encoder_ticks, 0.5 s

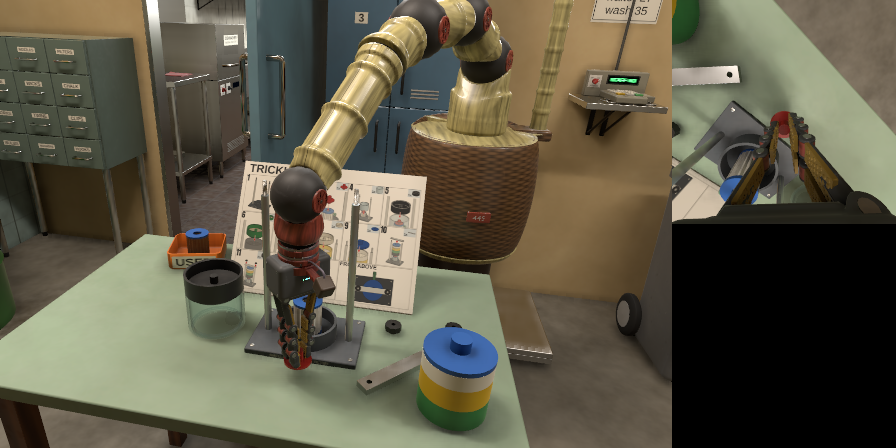R joints 32 65 20 44 0 52 112, 697 -409 62, -1 0 -100, 60 -80 -1, 15. Torso joints 305. Camera 1337 -331 572, -92 -3 -40, -5 100 4
2407,2788,2274,2543,2045,2634,3318,15,305

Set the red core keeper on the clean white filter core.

2407,2763,2278,2561,2045,2638,3317,8,305
